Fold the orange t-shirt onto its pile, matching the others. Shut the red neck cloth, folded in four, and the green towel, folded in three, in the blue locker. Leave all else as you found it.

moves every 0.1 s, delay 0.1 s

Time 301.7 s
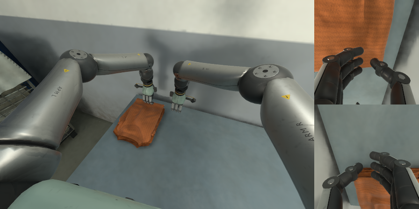C546 R538636374505599512463513408014t500484645i523515647m500515647r477515647e568541305 L491636392504599511536488592013t500516645i523485647m500485647r477485647e440541330 E512545

B482447494
B481443494
B481441495
B479439494
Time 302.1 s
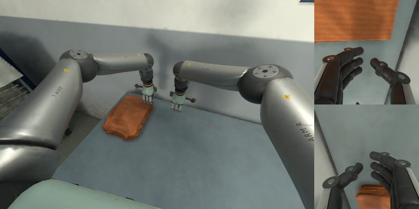C546 R538636374505599512463513408014t500484645i523515647m500515647r477515647e571541304 L491636392504599512536488592013t500516645i523485647m500485647r477485647e443541329 E512545

B478436494
B477435494
B478435493
B476431493
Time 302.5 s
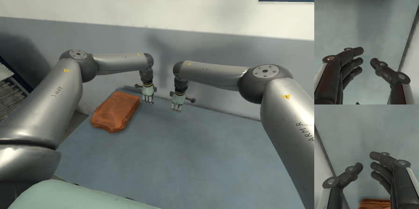C546 R538636374505599512463513408014t500484645i523515647m500515647r477515647e567541306 L491636392504599511536488592013t500516645i523485647m500485647r477485647e439541330 E512545

B477431494
B476431493
B476431493
B476430493
